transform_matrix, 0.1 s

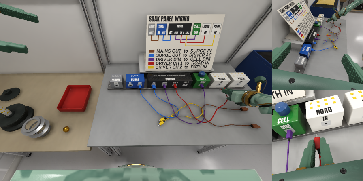R 491 -497 88, 79 2 -61, 3 -100 1, 12. L 421 287 432, 23 -89 -39, -96 -16 -22, 110. Base. Head 0 52. Camera 123 0 562, 62 0 -79, 0 -100 0
right matrix: 0.607 0.031 0.794 0.491 0.025 -0.999 0.019 -0.497 0.794 0.008 -0.607 0.088; gripper: 0.012
left matrix: -0.130 -0.964 0.232 0.421 -0.429 -0.156 -0.889 0.287 0.894 -0.216 -0.394 0.432; gripper: 0.110
base: 0.000 0.000 0.000
head: -0.001 0.908

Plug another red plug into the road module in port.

right matrix: 0.601 -0.022 0.799 0.516 -0.006 -1.000 -0.022 -0.518 0.799 0.008 -0.601 0.063; gripper: 0.000
left matrix: -0.131 -0.964 0.232 0.421 -0.428 -0.156 -0.890 0.287 0.894 -0.216 -0.392 0.432
